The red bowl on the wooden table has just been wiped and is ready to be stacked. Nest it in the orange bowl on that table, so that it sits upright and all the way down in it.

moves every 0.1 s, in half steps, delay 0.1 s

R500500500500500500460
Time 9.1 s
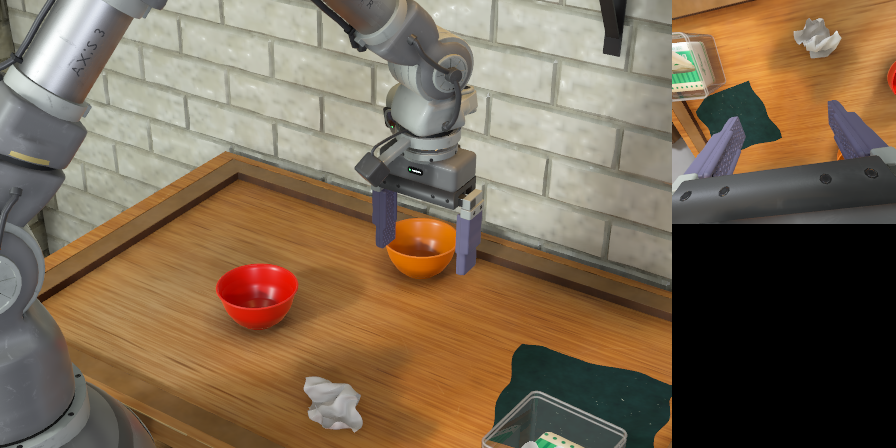C531 R523673516500600500418500557094e464562484

R484506517502500504460
R461516542505500506460
R435528571508500512460
R417536589509500513474
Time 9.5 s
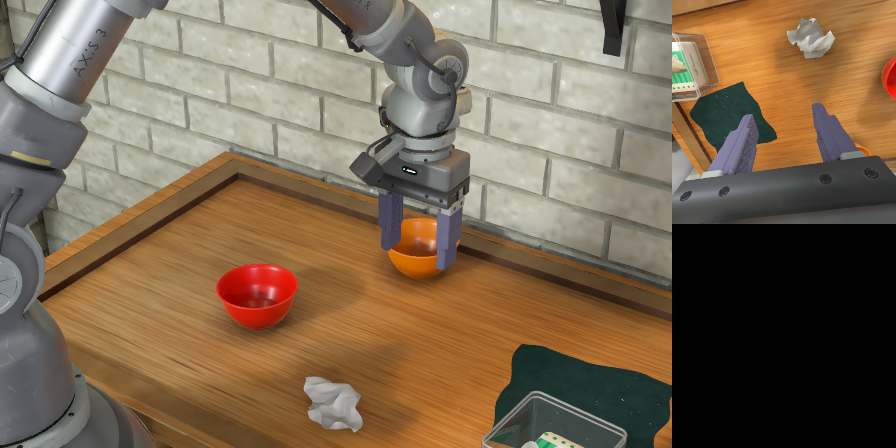C531 R520675519498600501418498557051e464562485

R409544595511500517500
R406552599511500517500
R407558596513500516500
R408564593513500516500
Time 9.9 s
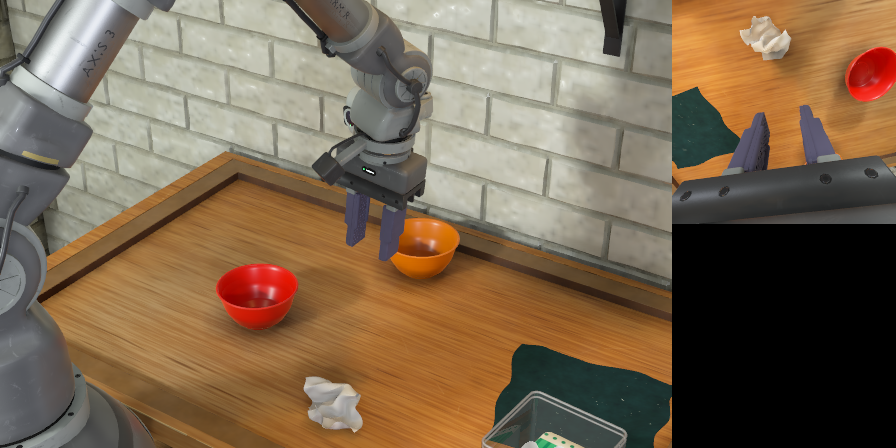C531 R506682534490599507418488557036e465565490

R411572590513500518500
R414580584513500518500
R422588577513500518500
R429594567513500516500
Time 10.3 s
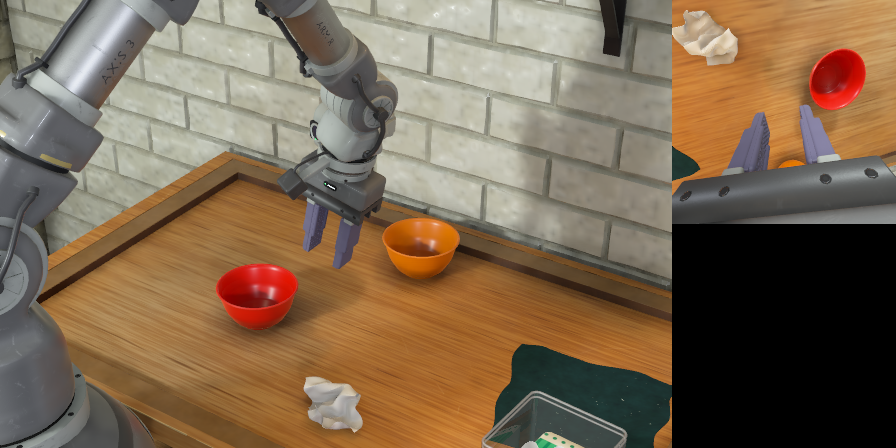C531 R493693548481597513420477556036e468570497

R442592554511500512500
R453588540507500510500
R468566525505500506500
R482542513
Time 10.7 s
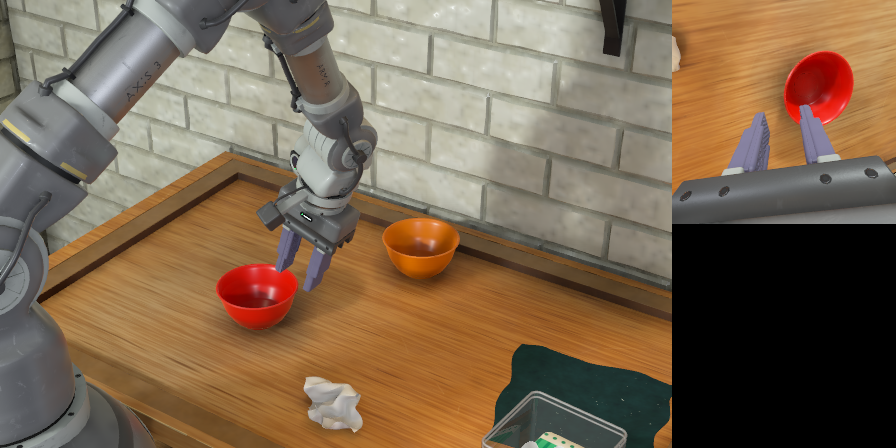C531 R484707556474595517422469554036e474581503

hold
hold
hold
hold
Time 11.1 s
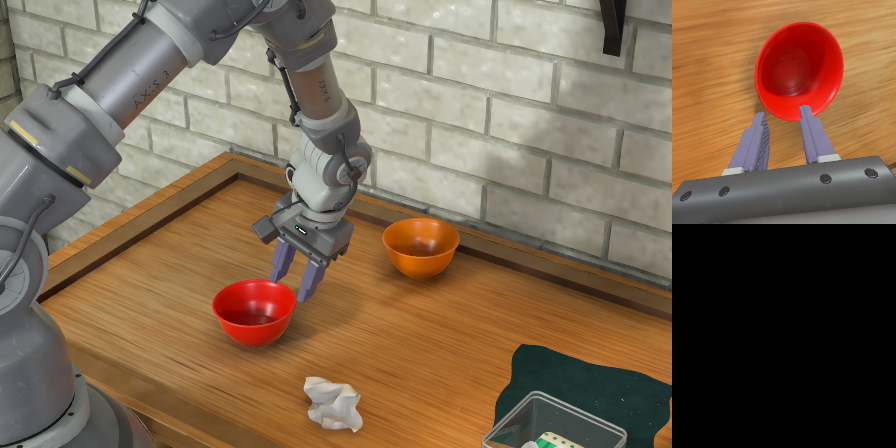C531 R482711557473595518422468554036e477585505

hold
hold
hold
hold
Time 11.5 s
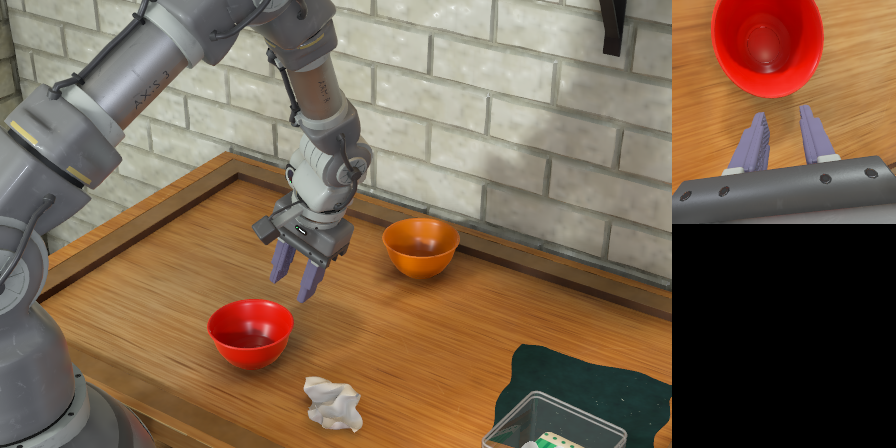C531 R482711557473595518422468554036e477585505

R504490469500494500500
R508480436500486500500
R511476407503480501500
R509482397501476502500
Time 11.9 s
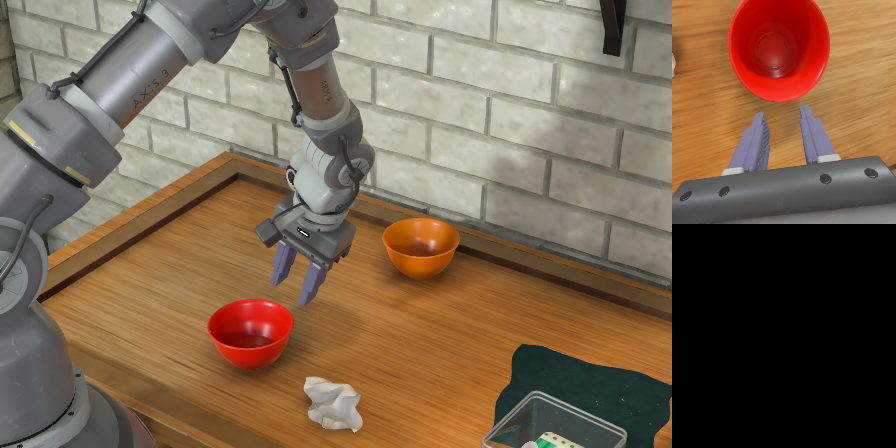C531 R483709552473595517420468551036e477583503

R502502411501478502500
R494518431500482500500
R492522457500488500500
hold
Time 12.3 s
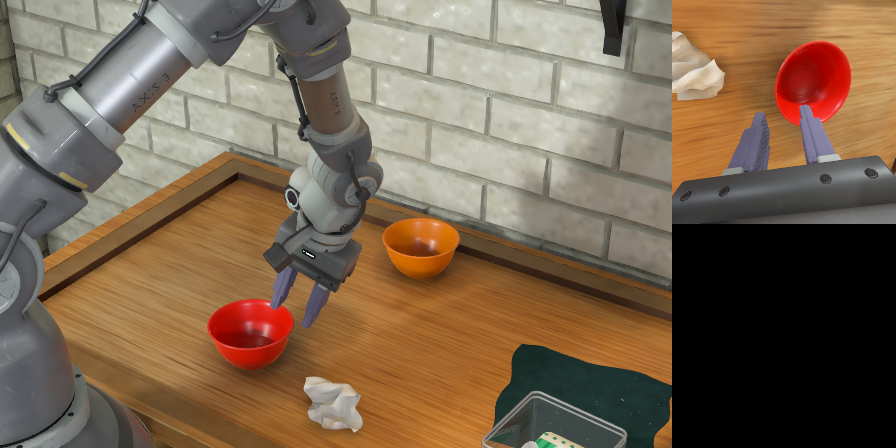C531 R483709539471594515415467541036e480580494

hold
hold
hold
R495518503498500501500
R489536505498498501483
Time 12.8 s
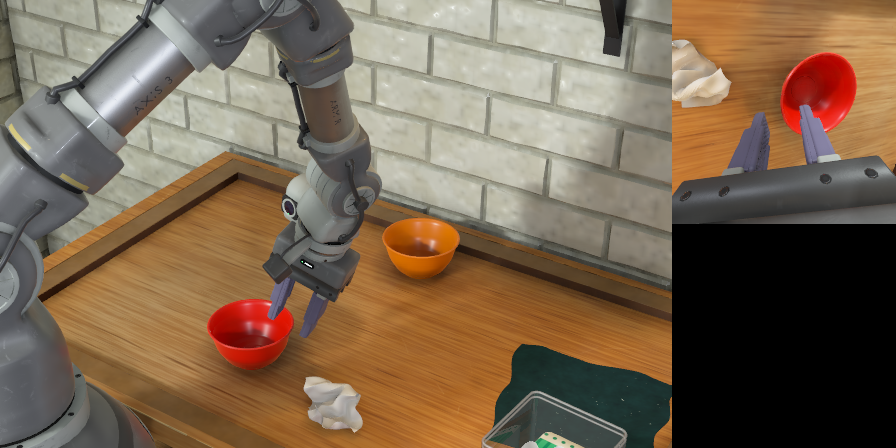C531 R483711537471594515414467540036e481581493

R486546507
R488542506
R490526503
R495514503499500498500
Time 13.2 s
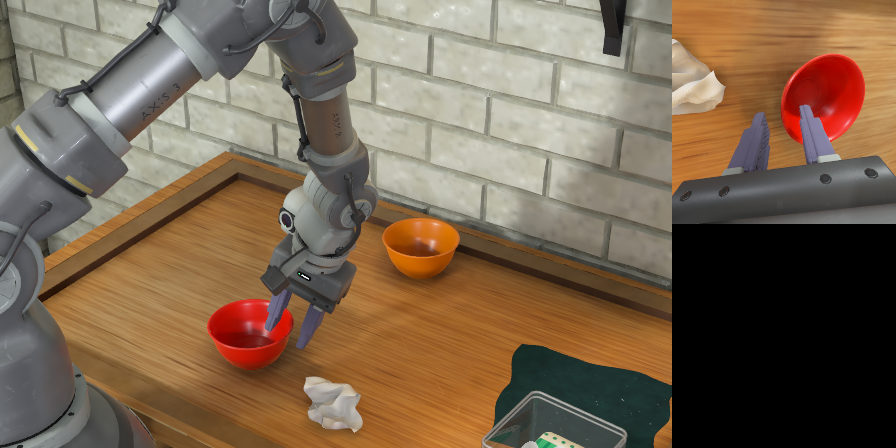C531 R481717538470594513414467539036e483585496

hold
R498500501500500500481
R500500500500500500500
hold
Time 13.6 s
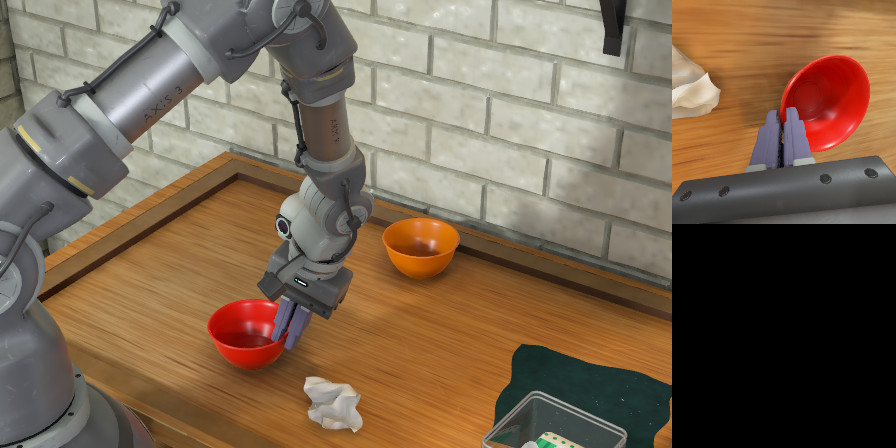C531 R481718539470595513414468539005e483587497

hold
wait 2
R504474504500504500500
R512448510500508500500
R530424528500520500500
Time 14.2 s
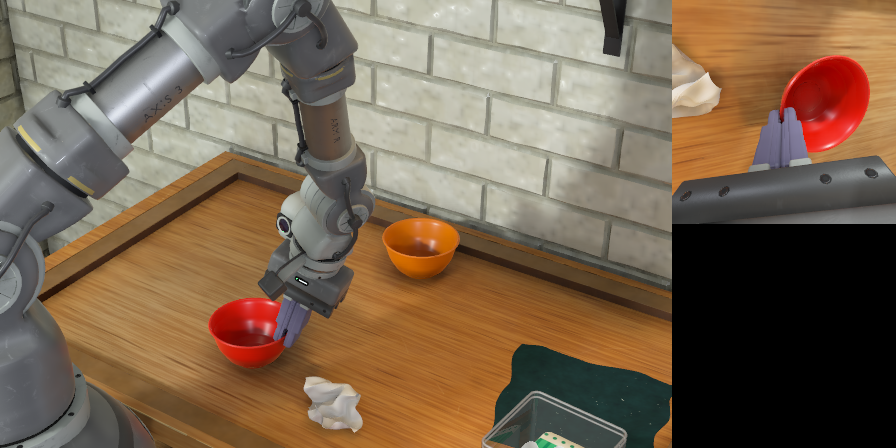C531 R481717539470595514414467540004e483586497

R549416545500532500500
R569424566500540500500
R583436579500546500500
R593450587500548500500
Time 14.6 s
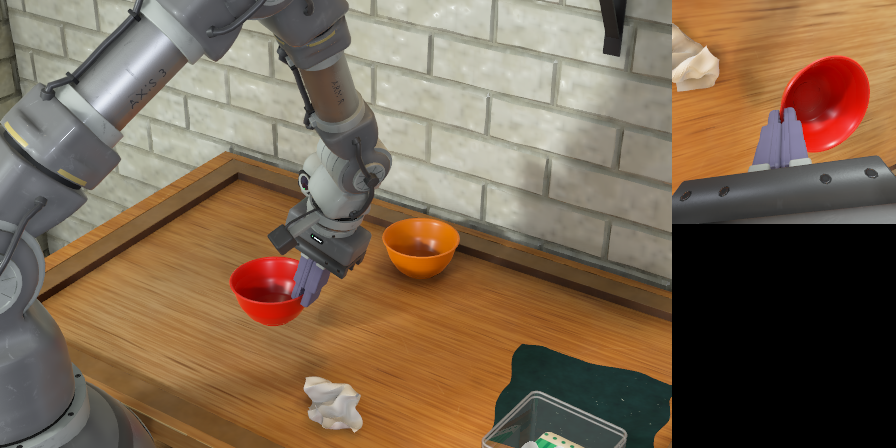C531 R489705546473595518422468553004e479580496

R598464592500548500500
R603474594502548499500
R604482595501548497500
R604490595501550497500
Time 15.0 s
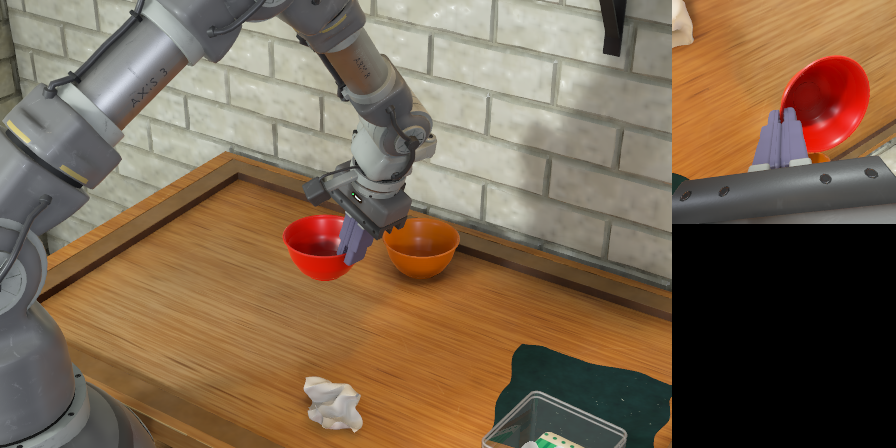C531 R504699560478595524438467572004e478582501

R604496595501550497500
R601502593503548496500
R596508588503544496500
R586512577503540496500
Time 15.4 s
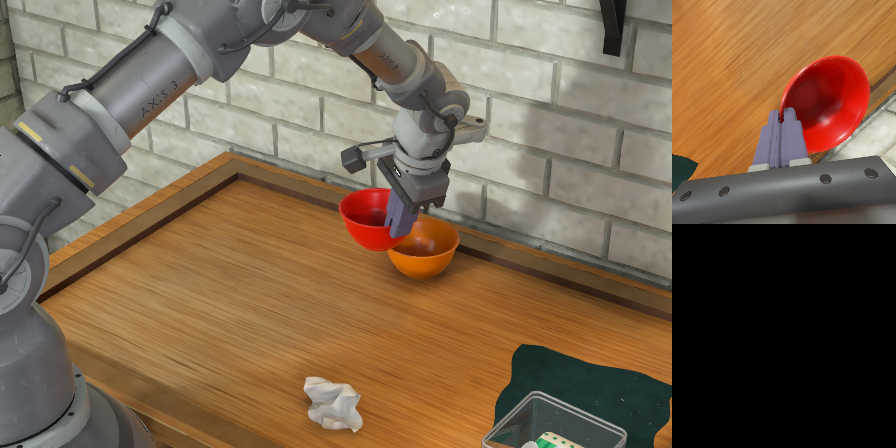C531 R520698574485595528459468585004e479591509

R574514566501534497500
R549512545501524497500
hold
hold
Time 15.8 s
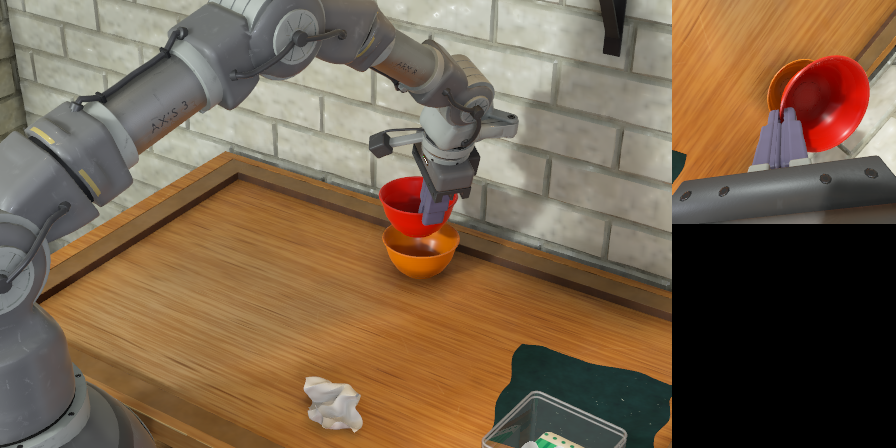C531 R530700584490595531474468591004e481603515

hold
hold
hold
R499524498
R498548496
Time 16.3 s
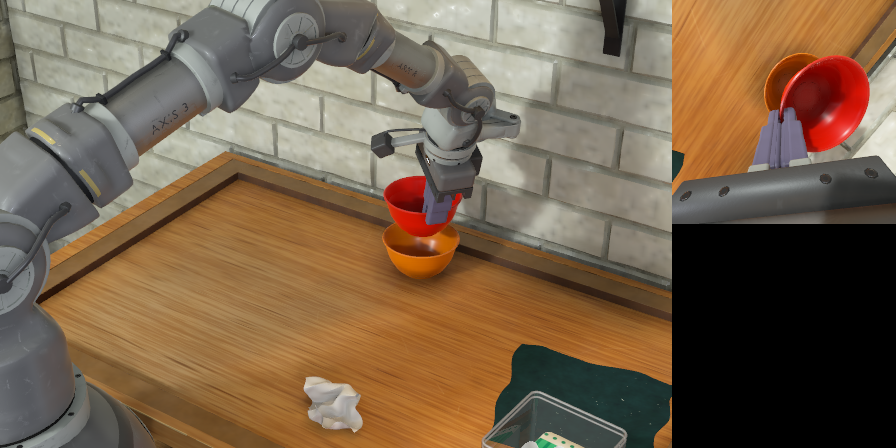C531 R531701584492595531475468591004e481605516

R498568496
R499570498
R499560498
R497546499
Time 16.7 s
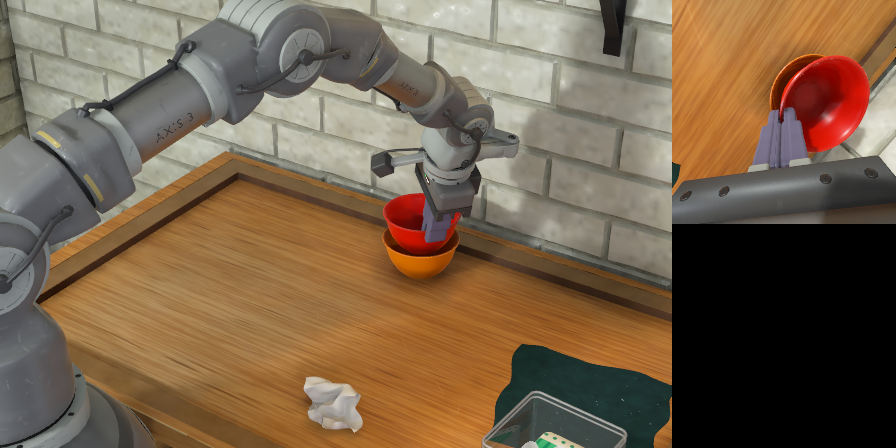C531 R531709584492595531475468591004e482610517

R500528500502500499500
hold
R500506500
hold
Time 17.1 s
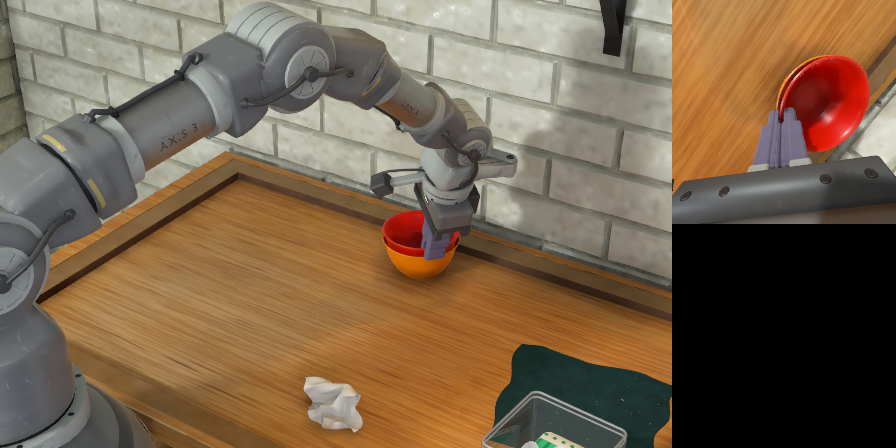C531 R531715584492595531475468591004e483614517

hold
R498500501500500500522
hold
hold
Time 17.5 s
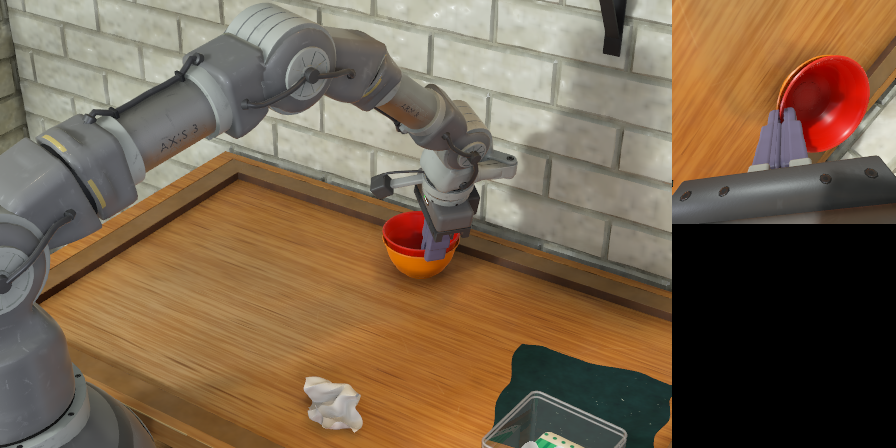C531 R531715584492595531475468591004e484614517

hold
hold
hold
R502484495500500500509
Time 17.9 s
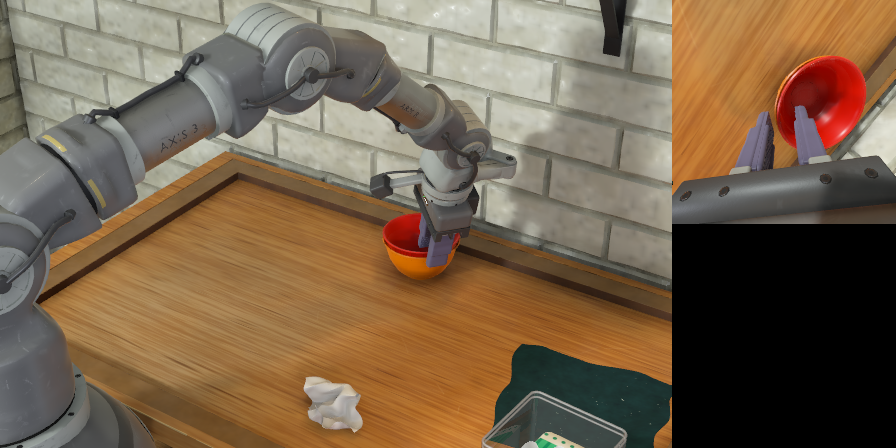C531 R531715584492595531475468591026e483614518

R504458485
R507424474500500500540
R509394464500500500540
R511380459500500500537
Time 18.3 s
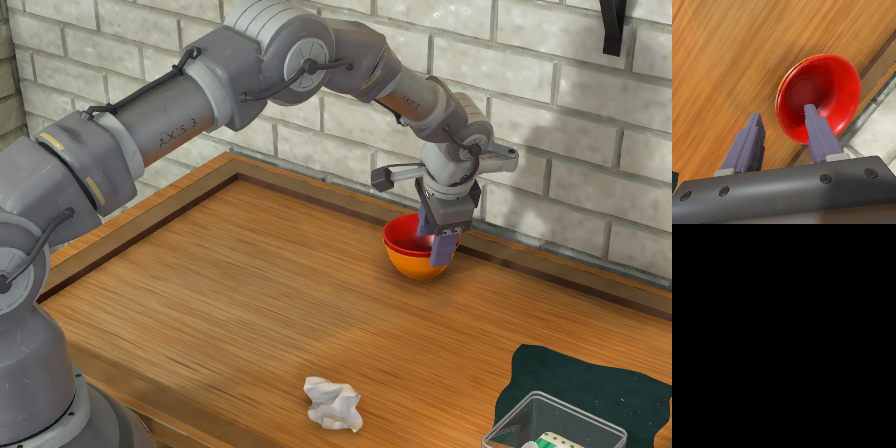C531 R532709582492595532475467591067e483606515

R511380459
R508402467
R504438478
hold
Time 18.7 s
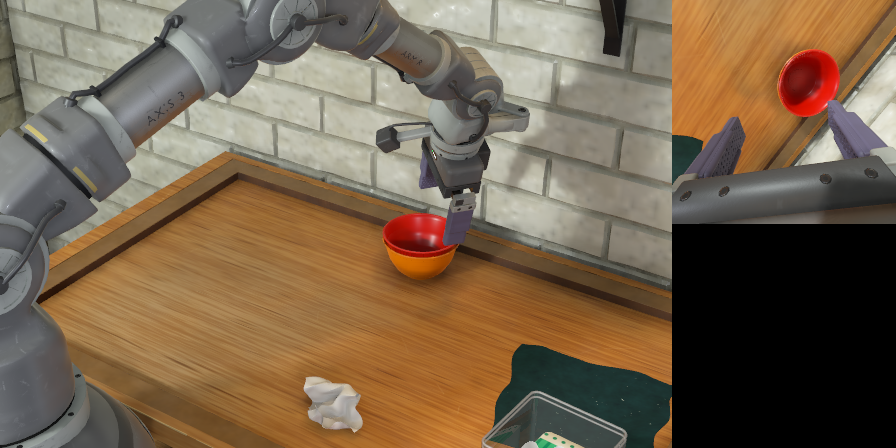C531 R533693577492594532475467591093e481596510

hold
hold
R500498500
hold
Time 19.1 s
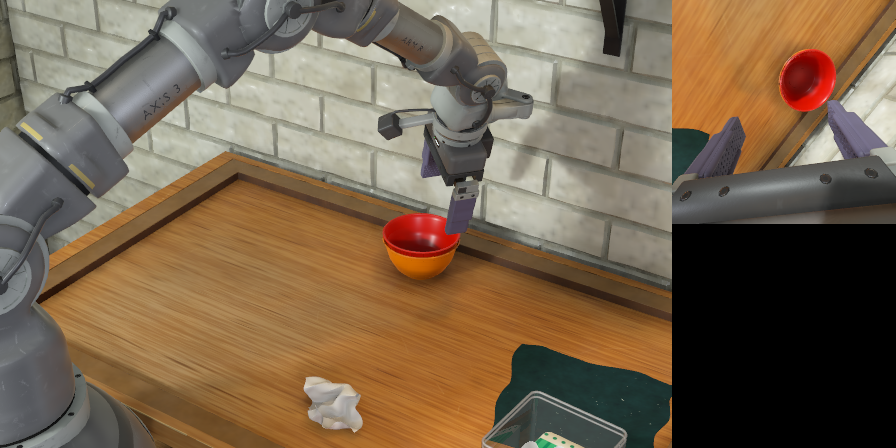C531 R533689575492595532475467591093e480594509

hold
hold
hold
hold
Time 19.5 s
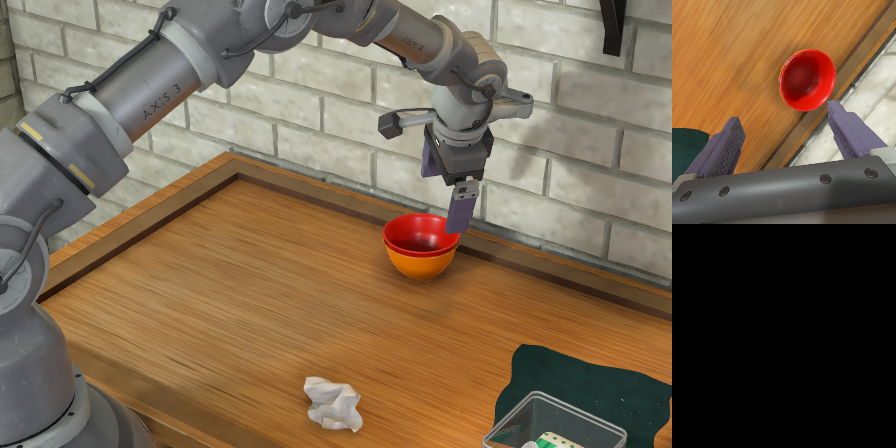C531 R533689575492595531475468591093e480594509

hold
hold
